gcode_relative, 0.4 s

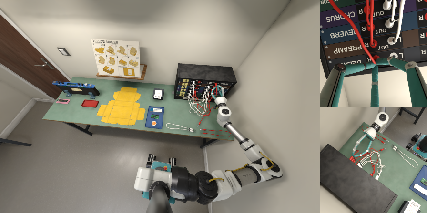R 773 -398 1127, 99 0 -12, 7 77 63, 1, tips 0 -2 200, 12 5 199, -3 5 201. Base. Camera 72 0 1859, 50 9 -86, 16 -99 -1

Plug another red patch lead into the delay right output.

G91 G1 X10.1 Y1.0 Z-0.5 A0.0 B0.0 C0.0 S0.0
M100 (base) -0.1 0.1 0.0
